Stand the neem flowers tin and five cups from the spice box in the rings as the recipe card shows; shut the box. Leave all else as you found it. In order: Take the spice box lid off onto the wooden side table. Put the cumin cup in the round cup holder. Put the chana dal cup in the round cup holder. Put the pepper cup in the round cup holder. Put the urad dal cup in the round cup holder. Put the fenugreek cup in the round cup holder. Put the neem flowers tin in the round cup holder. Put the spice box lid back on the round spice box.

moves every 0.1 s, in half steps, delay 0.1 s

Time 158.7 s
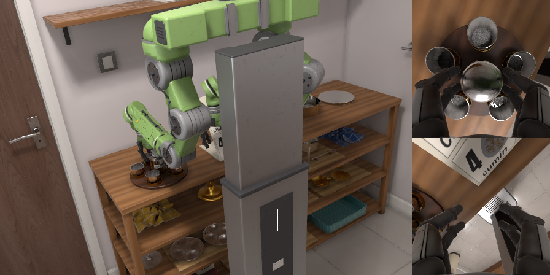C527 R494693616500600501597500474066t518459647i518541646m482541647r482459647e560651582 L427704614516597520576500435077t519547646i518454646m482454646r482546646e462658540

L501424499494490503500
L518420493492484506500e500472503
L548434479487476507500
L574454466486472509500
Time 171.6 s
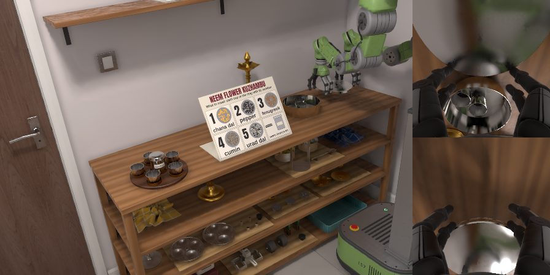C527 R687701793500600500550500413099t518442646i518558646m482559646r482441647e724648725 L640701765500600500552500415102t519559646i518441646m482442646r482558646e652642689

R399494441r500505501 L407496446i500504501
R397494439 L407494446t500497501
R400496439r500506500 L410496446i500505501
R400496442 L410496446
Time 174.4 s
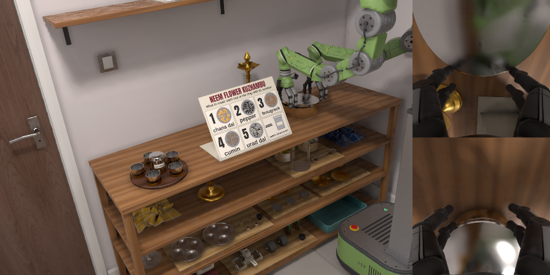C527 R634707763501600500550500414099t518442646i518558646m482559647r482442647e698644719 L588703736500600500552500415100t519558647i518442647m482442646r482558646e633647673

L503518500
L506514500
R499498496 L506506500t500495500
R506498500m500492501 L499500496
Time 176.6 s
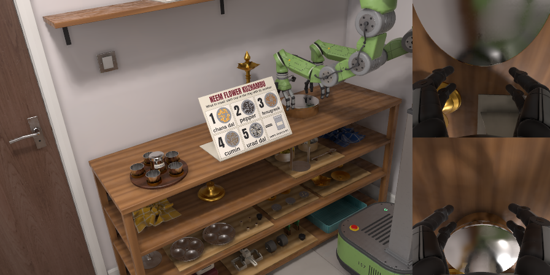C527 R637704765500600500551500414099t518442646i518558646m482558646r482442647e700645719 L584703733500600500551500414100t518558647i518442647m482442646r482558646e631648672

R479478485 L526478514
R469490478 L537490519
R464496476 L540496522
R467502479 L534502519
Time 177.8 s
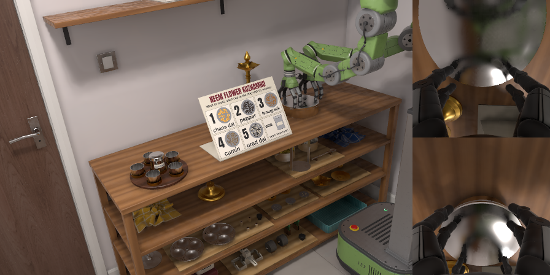C527 R626704759499600500551500414099t518442646i518558646m482558646r482442646e693641718 L594705740500600501551500414100t518558647i518442646m482442646r482558646e635648674

hold
hold
R504496499t500495500i500505500m500505501r500494500e500500500 L501492499t500504499i500494500m500495500r500505500e500506503
R504478499t500490500i500511500m500512500r500487500 L503474497t500509500i500487500m500490500r500510500
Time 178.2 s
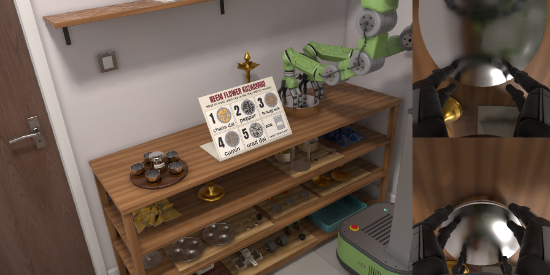C527 R626704759499600500551500414100t518442646i518558647m482558646r482442646e693641719 L594705740500600501552500414101t518558647i518442646m482442646r482558646e635648674

R507452498t500488501i500515500m500516500r500481499 L500448494t500515499i500483499m500485500r500515500
R518434493m500510500r500489500 L500434483t500510501i500489500
R539434485t500496500r500497500 L498434462t500505500i500496500m500494500
R553442482t500496499 L495442448t500501500
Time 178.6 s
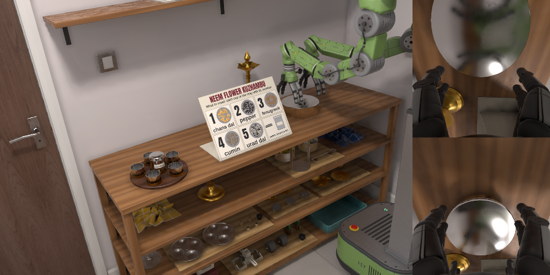C527 R629694758499600500551500414126t518429647i518573646m482575646r482424646e694640718 L593694737500600501551500414126t518573647i518425646m482427646r482573646e635646673

R558458481 L492458442t500501500
R552474484t500498500 L491472446
R542484488 L492484459
R530490492 L494490472
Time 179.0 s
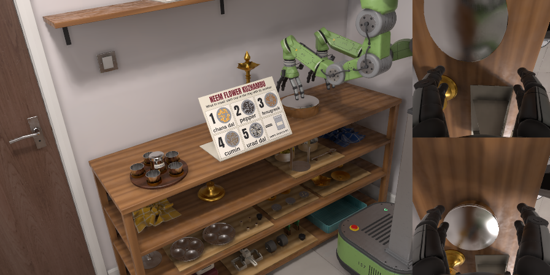C527 R640686754499600500551501414126t518426646i518574646m482574647r482426646e703642714 L592686726500600501551501414126t518574647i518426646m482426646r482574646e636644667

R517494497 L498494484
hold
hold
hold
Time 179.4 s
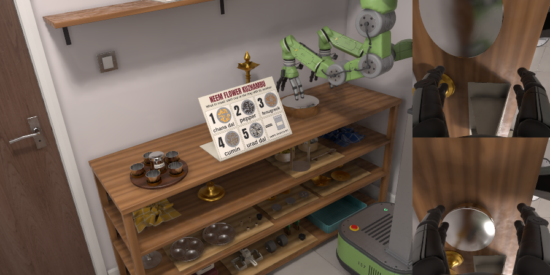C527 R643685754500600500551500414126t518426647i518574646m482574647r482426646e705643713 L591685723500600500552500414126t518574647i518426646m482426646r482574646e637644665

hold
hold
R504500499
hold
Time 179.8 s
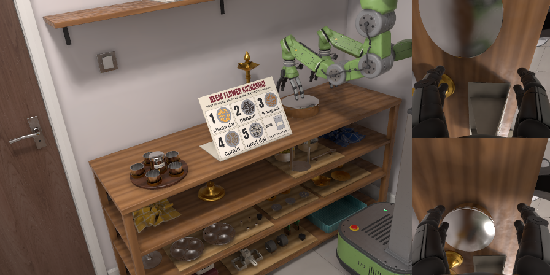C527 R643685754500600500551500414126t518426647i518574646m482574647r482426646e705642713 L591685723500600500552500414126t518574647i518426646m482426646r482574646e637644665

hold
R503498500
hold
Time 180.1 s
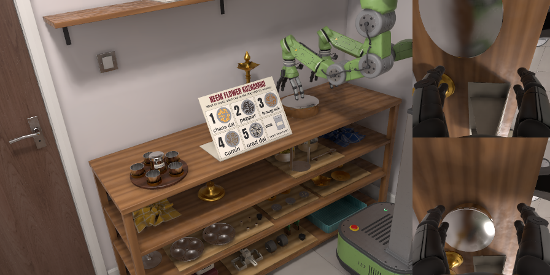C527 R643686754500600500551500414126t518426647i518574646m482574647r482426646e705643713 L591685723500600500552500414126t518574647i518426646m482426646r482574646e637644665

hold
hold
hold
hold
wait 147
done
